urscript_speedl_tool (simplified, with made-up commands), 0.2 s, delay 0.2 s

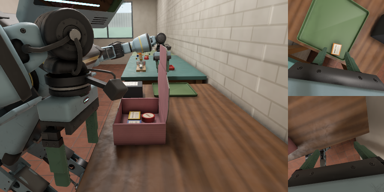R -119 212 296, 0 100 0, -14 0 -99, 110. L 125 249 1260, 7 95 -30, -97 -1 -25, 57. Base. Camera 358, 0 32 95, 100 1 0

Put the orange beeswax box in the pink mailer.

right: speedl(in_tool([0.000, 0.000, 0.000, 0.00, 0.00, 0.00]), a=5)
right: rq_move(0)
left: speedl(in_tool([-0.034, 0.015, 0.167, 0.00, 0.00, 0.00]), a=5)
left: rq_move(123)
set_base([0.000, 0.000, 0.00])
